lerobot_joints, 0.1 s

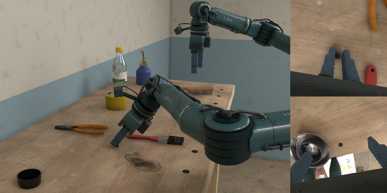R joints 110 47 -89 84 -78 107 -141, 497 -278 172, 0 0 -100, 0 -100 0, 110. L joints 80 28 -80 82 50 -73 58, 652 133 19, 60 1 -80, 2 -100 0, 15. Torso joints 316. Camera 298 931 408, 31 -91 -28, -95 -32 1
{"right_j1.pos": 110.2, "right_j2.pos": 47.0, "right_j3.pos": -89.3, "right_j4.pos": 83.9, "right_j5.pos": -77.6, "right_j6.pos": 106.6, "right_j7.pos": -141.1, "right_grip.pos": 100, "left_j1.pos": 80.5, "left_j2.pos": 27.9, "left_j3.pos": -80.2, "left_j4.pos": 81.7, "left_j5.pos": 50.2, "left_j6.pos": -72.8, "left_j7.pos": 57.6, "left_grip.pos": 13, "t1.pos": 316.5}

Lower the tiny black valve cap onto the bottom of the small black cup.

{"right_j1.pos": 110.2, "right_j2.pos": 47.0, "right_j3.pos": -89.3, "right_j4.pos": 83.9, "right_j5.pos": -77.6, "right_j6.pos": 106.6, "right_j7.pos": -141.1, "right_grip.pos": 100, "left_j1.pos": 80.5, "left_j2.pos": 27.9, "left_j3.pos": -80.2, "left_j4.pos": 81.7, "left_j5.pos": 50.2, "left_j6.pos": -72.8, "left_j7.pos": 57.7, "left_grip.pos": 8, "t1.pos": 316.5}
